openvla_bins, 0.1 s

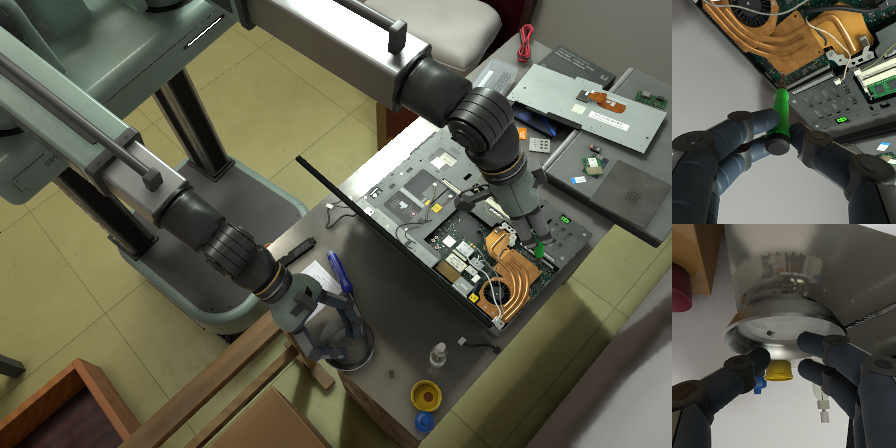R 15 188 802, 68 62 39, 50 -78 38, 20, tips 0 -19 146, 12 18 147, -12 18 147. L 306 7 760, 54 54 64, 2 -77 64, 6, tips 0 11 145, 12 -11 146, -12 -14 146. Camera 828, -10 -48 -87

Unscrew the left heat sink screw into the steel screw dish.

128 128 128 128 128 128 40 128 128 128 128 128 128 128 128 128 128 128 128 125 121 119 0 128 128 128 128 128 128 128 128 128
